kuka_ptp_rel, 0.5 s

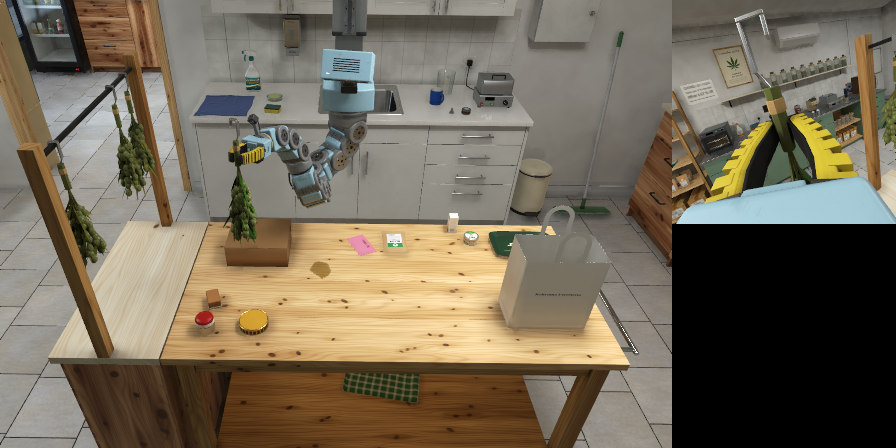R joints 51 23 -28 26 -22 -26 -18, 747 -331 1499, 92 -38 14, -38 -93 0, 15. Torso joints 231. Base. Camera 2065 -41 2207, -82 0 -58, -1 100 1

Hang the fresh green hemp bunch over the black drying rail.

PTP_REL {A1 -0.26, A2 -0.03, A3 -0.01, A4 0.06, A5 -0.23, A6 -0.03, A7 -0.06}
GRIP(10.5)
SET_base({forward 0.1, left -140.8, turn_left 0.06})
